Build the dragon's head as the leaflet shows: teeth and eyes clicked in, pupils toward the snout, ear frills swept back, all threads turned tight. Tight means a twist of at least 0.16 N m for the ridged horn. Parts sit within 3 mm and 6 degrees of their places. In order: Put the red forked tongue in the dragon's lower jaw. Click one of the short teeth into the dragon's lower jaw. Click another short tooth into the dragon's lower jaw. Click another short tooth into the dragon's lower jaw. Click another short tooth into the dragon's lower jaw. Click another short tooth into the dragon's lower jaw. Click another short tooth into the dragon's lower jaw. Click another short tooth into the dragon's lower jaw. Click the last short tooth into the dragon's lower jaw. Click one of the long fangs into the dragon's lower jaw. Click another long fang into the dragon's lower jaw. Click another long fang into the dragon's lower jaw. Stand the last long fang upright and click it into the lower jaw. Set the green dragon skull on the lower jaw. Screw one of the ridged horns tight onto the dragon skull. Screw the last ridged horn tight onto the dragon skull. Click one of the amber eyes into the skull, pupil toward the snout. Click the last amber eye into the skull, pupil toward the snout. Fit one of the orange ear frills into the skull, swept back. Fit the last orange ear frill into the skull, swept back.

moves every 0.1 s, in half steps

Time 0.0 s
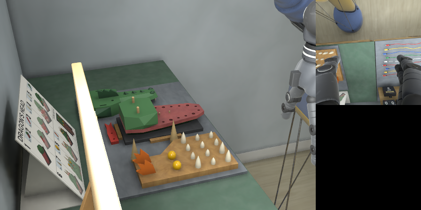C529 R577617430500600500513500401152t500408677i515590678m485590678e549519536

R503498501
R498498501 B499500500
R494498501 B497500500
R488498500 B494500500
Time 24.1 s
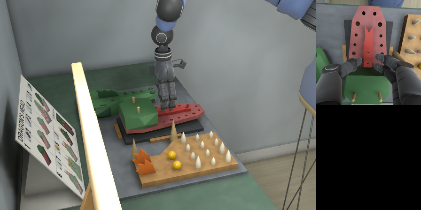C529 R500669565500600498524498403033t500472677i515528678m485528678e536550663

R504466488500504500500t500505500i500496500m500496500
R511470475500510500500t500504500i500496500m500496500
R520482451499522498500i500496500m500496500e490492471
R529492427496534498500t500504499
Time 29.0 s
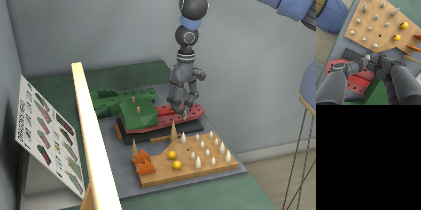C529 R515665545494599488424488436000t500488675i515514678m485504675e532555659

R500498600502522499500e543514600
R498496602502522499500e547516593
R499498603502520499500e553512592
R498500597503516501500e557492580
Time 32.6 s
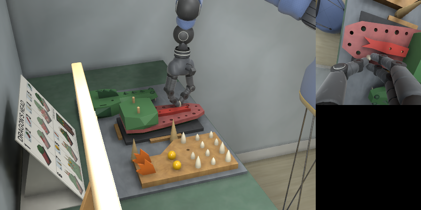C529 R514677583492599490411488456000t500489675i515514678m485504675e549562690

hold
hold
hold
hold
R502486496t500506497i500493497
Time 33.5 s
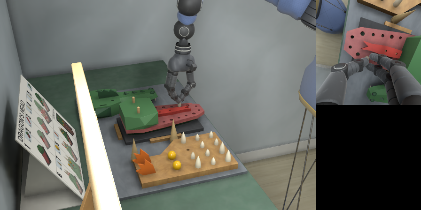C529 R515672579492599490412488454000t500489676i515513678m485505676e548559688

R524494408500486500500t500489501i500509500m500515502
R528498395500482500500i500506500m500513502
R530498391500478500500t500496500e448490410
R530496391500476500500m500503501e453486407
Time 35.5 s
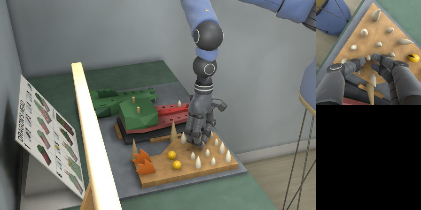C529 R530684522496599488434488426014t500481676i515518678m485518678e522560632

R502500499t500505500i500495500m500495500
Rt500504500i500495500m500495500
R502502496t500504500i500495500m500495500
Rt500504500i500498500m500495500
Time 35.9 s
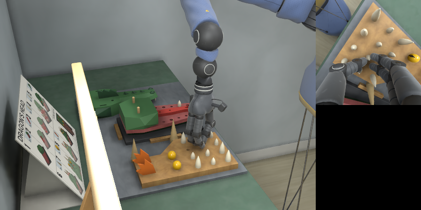C529 R530684522496599488434488426005t500485676i515514679m485512678e522560632

Rt500499500i500500499m500495500
Ri500500499m500495500
Rt500502499i500496498m500499499
R502500499t500506498i500493498m500498498
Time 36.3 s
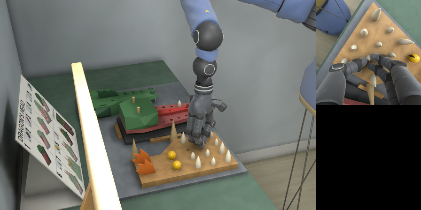C529 R530685522496599488434488426003t500486676i515514678m485508678e522560632

Rt500509497i500491497m500496497
Rt500509497
Ri500491497
R503496498
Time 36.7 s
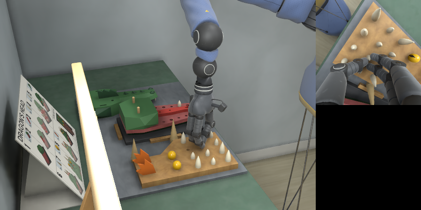C529 R530685522496599488434488426000t500488675i515514678m485505675e522560632

R503490498
R502484499i500490497
R502476499
R501462502
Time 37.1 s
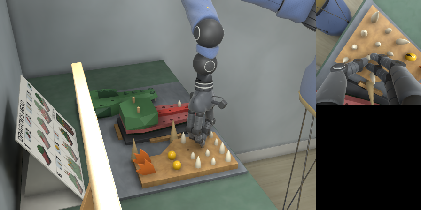C529 R530681522496599488434488426000t500488676i515514679m485505675e522558633

R498448508e515468521
R491444524500502500500e521466539
R486450543502504499500e524474556
R475466567502508499500e527490577
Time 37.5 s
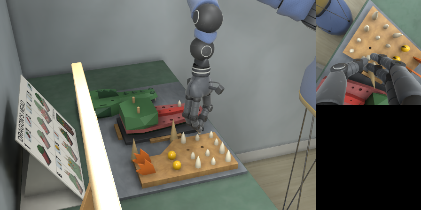C529 R527671529496599488433488427000t500488676i515514679m485505675e527552640

R468480582500510500500e531500591
R464490592500512500500e533508597
R463494594502512499500e534510592
R464498596502514499500e537514590
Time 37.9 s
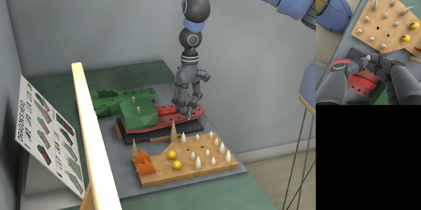C529 R519669549496599488427489433000t500488676i515514679m485505675e534552660

R465498593501514502500
R465498593501514502500
R464496592503512501500e541518580
R467496585503510501500e539512565
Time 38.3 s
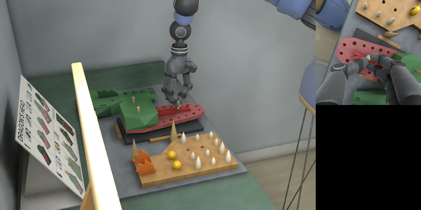C529 R511669570494599488421488440000t500488676i515514679m485505675e543556678

R473498572503508501500e535512558
R480502556500506500500e528518546
R484504540500504500500e520514533
R493512523
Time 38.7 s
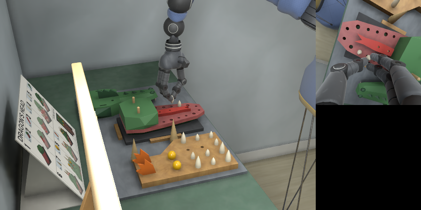C529 R506670581494599488418488444000t500488676i515514679m485505675e549558688

R500520507
R502514499
hold
R503496498501500502500i500489496m500499500
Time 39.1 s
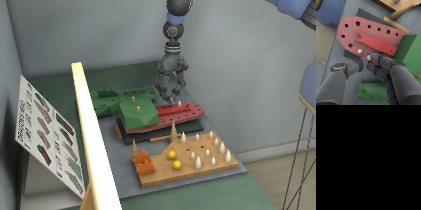C529 R506673582494599489418489444000t500488676i515514679m485505675e549560689

hold
R503498498
R501502497
R501504497
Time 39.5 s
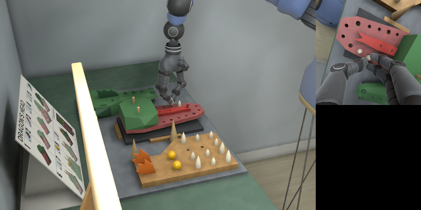C529 R506673582493599489418488444000t500488676i515514679m485504675e548560688

R501506497
R501504497
R503504498
R503504498
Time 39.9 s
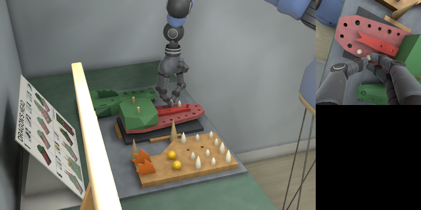C529 R506675582494599489418488444000t500488676i515514679m485504675e548561688

hold
hold
hold
R502500499
R502504499
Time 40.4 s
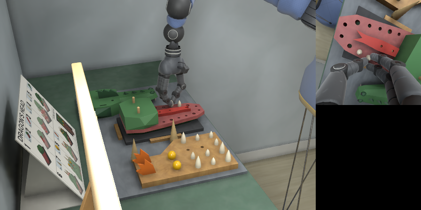C529 R506676582493599489418488444000t500488676i515513679m485504675e548561688

R502506499
R502508499
R503508498
R503508498
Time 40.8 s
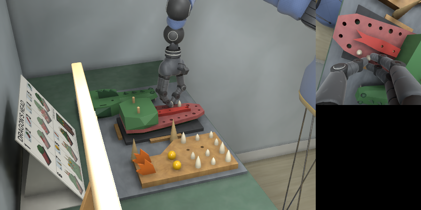C529 R506677582493599489418488444000t500488676i515513678m485504675e547562688

R502512499
R502514499
R502514499
hold
hold
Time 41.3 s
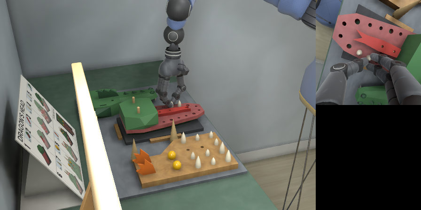C529 R506677582493599489418488443000t500489675i515514678m485504675e547563688

R502496499t500504499i500495499
R502480496t500500501i500499500e504490500
R508466481500492500500t500499500i500501500m500502500e502480492
R517460462500480500500t500498499i500503499m500503500e494474478
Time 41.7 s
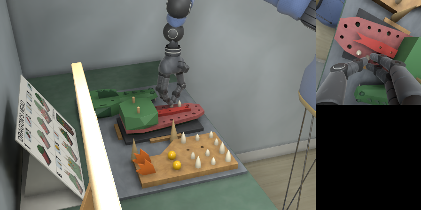C529 R506673579494599488421488440000t500487676i515513678m485505675e547560687

R529472436500464500500t500497499i500505500m500505500e478480460
R534488417500450500500t500492500i500508500m500512501e465484442
R535498414502442499500t500492501i500506500m500513502
R532498418500440500500m500511502
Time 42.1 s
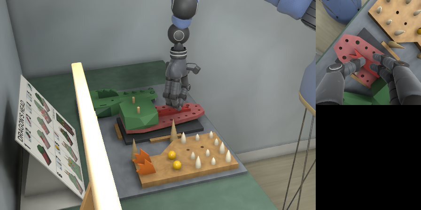C529 R513671563499599488448489415016t500480676i515521678m485516676e541555675

R532496420498438501500t500497501m500507502
R533496422499438498500e469486432
R533498419499438498500t500499500e468484423
R533500415500440500500t500499500e468488419
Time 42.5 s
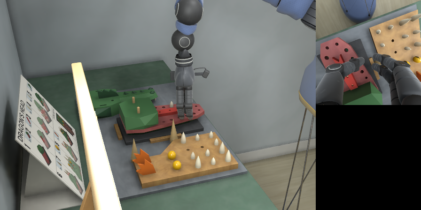C529 R520671546504599489491489401021t500478676i515522678m485521678e534552660

R532508418498446501500e469498421
R532520425500454500500e469506425
R525538448499468498500e473520444
R514550468499482498500
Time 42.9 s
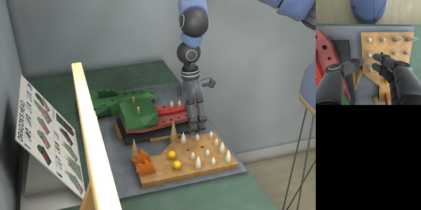C529 R525678533508599491520489403022t500477676i515522678m485521678e527552643

R506546487
R503536498
R502518499
hold
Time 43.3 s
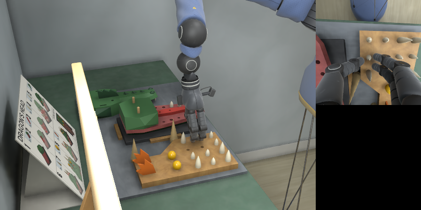C529 R525684532508599490521489403022t500477676i515522678m485521678e525557640

hold
hold
R502500499t500504500i500496500m500496500
R503500501t500505500i500495500m500495500
R503500501i500495500m500495500
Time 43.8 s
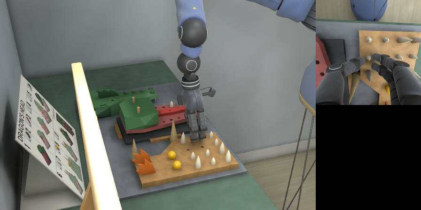C529 R525684532508599490521489403016t500480676i515519678m485518678e525557640

Rt500505500i500495500m500495500
R502500499t500505500i500495500m500495500
Ri500495500m500495500
Rt500504500i500495500m500495500
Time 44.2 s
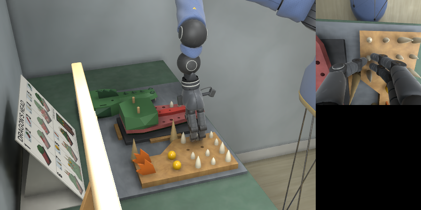C529 R525684532508599490521489403006t500485676i515514678m485513678e525557641

Rt500499500i500500499m500495500
Rt500501500i500498499m500499500
Rt500504498i500495498m500498499
Rt500508497i500492498m500496498
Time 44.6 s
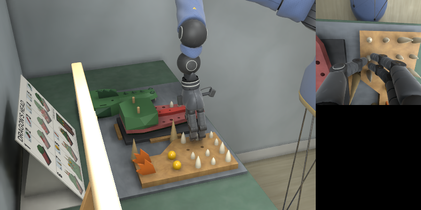C529 R525684532508599490521489403003t500486676i515514678m485509678e525557641

Rt500510496i500491497m500494497
hold
Ri500490497
R502496496
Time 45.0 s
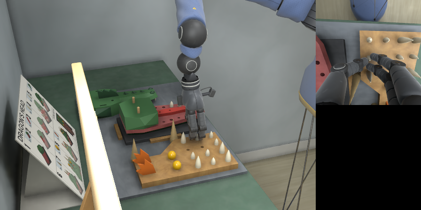C529 R525685532508599490521489403000t500488676i515513678m485504675e525558641

R502490496i500490496
R502484499
R503476501
R502460503500498500500e512476512
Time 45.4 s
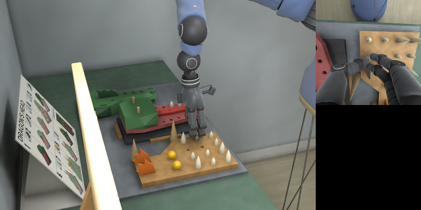C529 R525682532508599490521489403000t500488676i515513678m485504675e525556641

R502446511e519466519
R504442530501494502500
R507450554500488500500
R508466579500482500500
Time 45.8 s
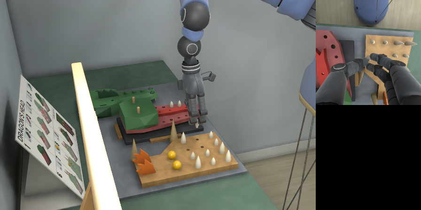C529 R526671539508599490526489404000t500488676i515513678m485504675e531549649

R509482600500476500500e543492591
R509492609502472499500e547494593
R510496606502474499500e547500591
R509498597502476499500e544506581
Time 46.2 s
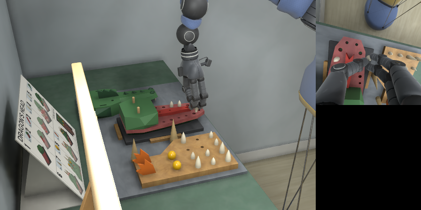C529 R527669561509599491543488411000t500488676i515513678m485504675e540548669

R509498585502480499500e540508571
R506500569502486499500e534510557
R505504551503492501500
R504512526503496501500
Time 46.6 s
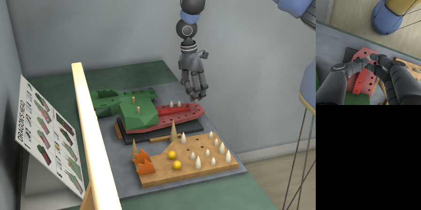C529 R528670577510599492553488416000t500488676i515513678m485504675e548549682

R502520508
R502514499
hold
R503498498
